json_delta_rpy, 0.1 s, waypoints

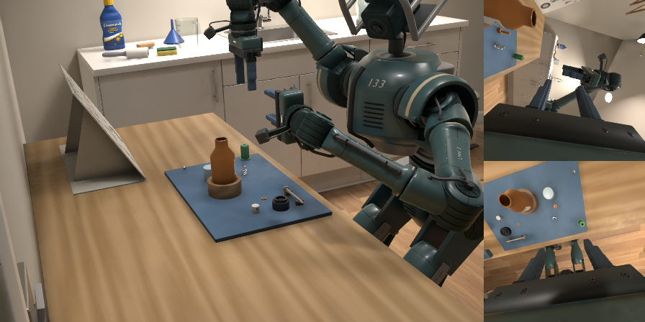R 406 -102 247, 0 0 -100, 0 -100 0, 72. L 418 89 236, 4 -100 1, 2 1 100, 48. Base. Camera 914 1302 613, -30 -88 -36, -94 35 -6

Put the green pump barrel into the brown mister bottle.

{"right": {"position": {"x": -6.1, "y": -38.4, "z": -72.2}, "rotation": {"roll": 0.0, "pitch": 0.2, "yaw": 0.0}, "grip": 0.38}, "left": {"position": {"x": 0.0, "y": -0.5, "z": 0.2}, "rotation": {"roll": 0.2, "pitch": 0.1, "yaw": 0.2}}, "base": {"forward": 0.3, "left": 0.4, "turn_left": 0.0}}
